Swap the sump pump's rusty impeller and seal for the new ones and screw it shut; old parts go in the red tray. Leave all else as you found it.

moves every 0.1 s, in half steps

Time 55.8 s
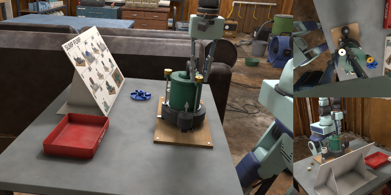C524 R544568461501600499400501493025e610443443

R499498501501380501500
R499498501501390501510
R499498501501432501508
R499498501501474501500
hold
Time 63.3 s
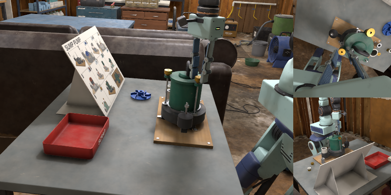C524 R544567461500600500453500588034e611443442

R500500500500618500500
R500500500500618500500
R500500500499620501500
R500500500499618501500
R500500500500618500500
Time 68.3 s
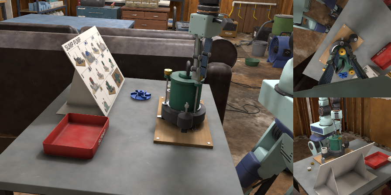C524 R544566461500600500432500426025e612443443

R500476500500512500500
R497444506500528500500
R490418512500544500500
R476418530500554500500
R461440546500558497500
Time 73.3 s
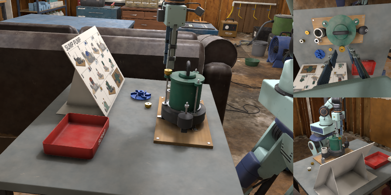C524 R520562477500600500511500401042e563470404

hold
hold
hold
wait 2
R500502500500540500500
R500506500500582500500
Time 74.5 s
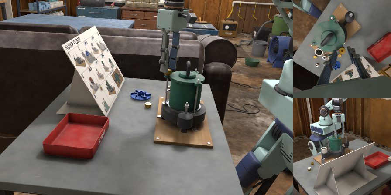C524 R520567478500600500440500420042e555481399

R500514500500500500473
hold
hold
hold
hold
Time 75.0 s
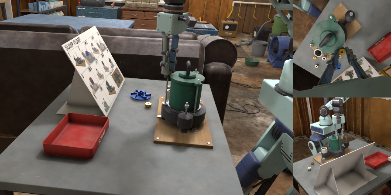C524 R520568478500600500440500420026e554482399

hold
hold
hold
R500500500500450500500
R500500500500400500500
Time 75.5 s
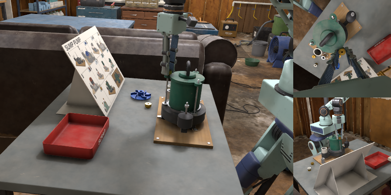C524 R520568478500600500451500413025e555480400

R500500500500382500500e530450527
R500500500500384500500
R500500500500384500500
R501500501500384500500
R500500503500382500500e532456541
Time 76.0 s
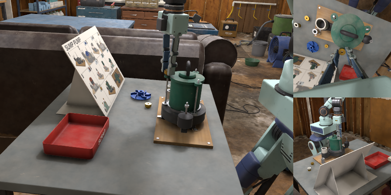C524 R520568478500600500556500417025e564466409

R500500503500380500500
R500500503500380500500
R500500503500382500500
R500500503500384500500e528472542
R500500503500384500500
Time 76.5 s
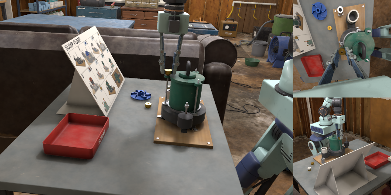C524 R521568477500600500599500514025e573456421

R500500503501382499500
R500500503501382499500
R500500503500382500500
R500500503500382500500e514488530
R500500503501382499500
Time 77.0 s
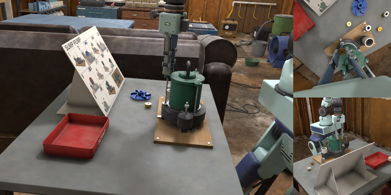C524 R521568477500600500532500595025e579451432

R499500501501382499500
R499500501500384500500
R499500501500380500500
R499500501501380501500
R499500501501382501500
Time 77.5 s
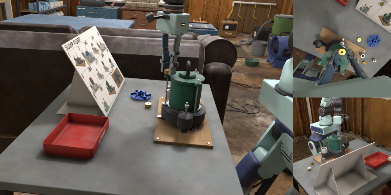C524 R521568478500600500430501571025e582449439

R499500501501380501500e506498513
R499500501501388501510
R499500501501432501508
R500500503501476501500
R501500499500496500500
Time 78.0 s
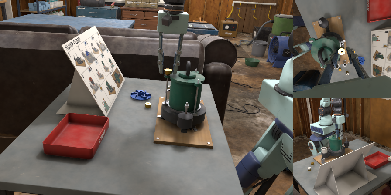C524 R520568478500600500400500503034e584449442

R501500499500510500500
R500500500500550500500
R500502500500594500500
R499502499500614500500
R501500499500618500500
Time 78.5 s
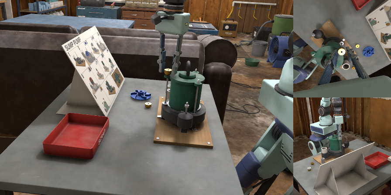C524 R520568478500600500419500558034e583449439

R500500500499618501500e488506475
R500500500499618501500
R500500500500616500500
R500500500500616500500
R500500500500618500500e483510469
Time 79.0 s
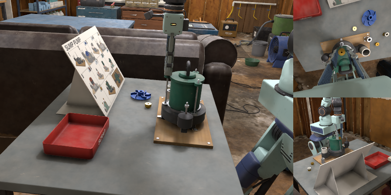C524 R520568478500600500515500599034e580451433

R500500500499618501500
R499500499499616501500
R501500499500618500500e476520459
R500500500500618500500
R499500499500616500500
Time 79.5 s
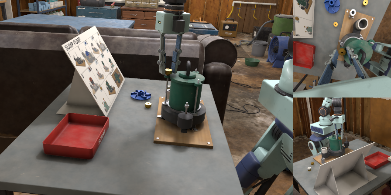C524 R520568478500600500595500530034e574455423

R500500500499618501500e470530455
R500500500499616501500
R500500500500618500500
R500500500500618500500
R500502500500618500500e464546454
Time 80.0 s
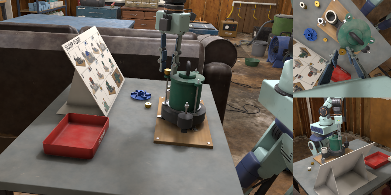C524 R520568478500600500569500428034e566464411

R500502500500616500500
R500500500500616500500
R500500500499616501500e466552466
R500500500499618501500
R500502500500610500481
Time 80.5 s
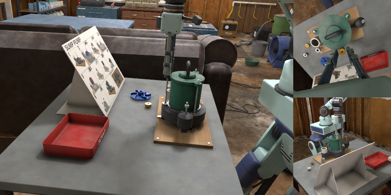C524 R520568478500600500467500406034e557478400

R500500500500568500500
R500500500500524500500
hold
hold
hold
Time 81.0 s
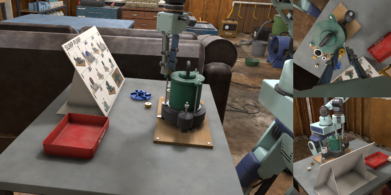C524 R520568478500600500440500420026e555482399

hold
hold
hold
hold
R500500500500492500500
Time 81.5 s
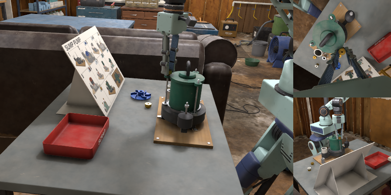C524 R520568478500600500440500420025e555482399

R500500500500450500500
R500500500500406500500e522460521
R500500500500386500500
R500500500500382500500
R501500501501382499500
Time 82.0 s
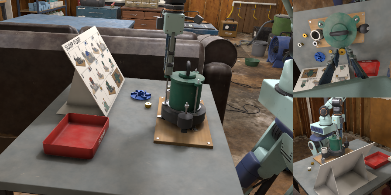C524 R520568478500600500516500401025e561471405

R501500501501382499500e532456538
R501500501500384500500
R500500503500380500500
R500500503500382500500
R500500503500384500500e529468544
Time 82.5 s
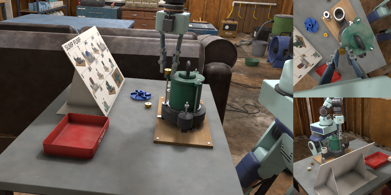C524 R521568477500600500595500470025e570459416

R500500503500382500500
R500500503500382500500
R498500504500380500500
R498500504501382499500e518484538
R498500504501384499500
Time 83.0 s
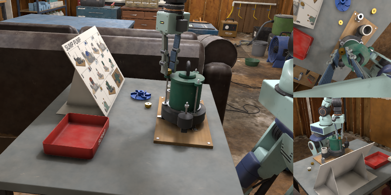C524 R521568477500600500570500572025e577453428

R498500504501382499500
R498500504500380500500
R497500503500380500500e510492523
R497500503501384501500
R497500503501382501500
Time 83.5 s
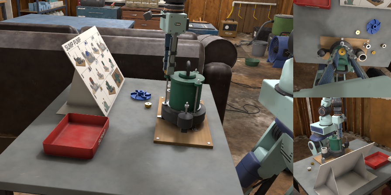C524 R521568478500600500466501594025e581450436

R499500501501384501500
R499500501501382501500
R499500501503382500500
R499500501501392501510
R499500501500430500508
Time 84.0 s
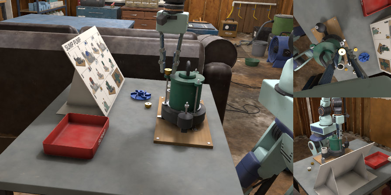C524 R520568478500600500401500515028e584449442

R500500500500474500500
hold
hold
hold
R501502501500550500500e494502487
